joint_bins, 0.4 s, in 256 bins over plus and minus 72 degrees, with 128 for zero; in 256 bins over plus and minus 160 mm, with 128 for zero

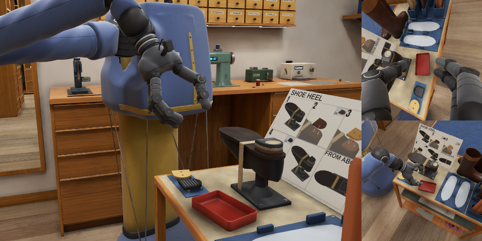R joints 71 76 -51 130 -76 -11 -121, 698 -385 265, 58 22 -78, -5 -95 -30, 67, tips 0 -48 177, 15 42 178, -15 42 178. Torso joints 601. Camera 1324 -863 416, -79 57 -22, 59 81 0

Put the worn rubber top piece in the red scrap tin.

138 111 118 119 115 135 137 113 128 131 128 128 129 128 128 129 128 131
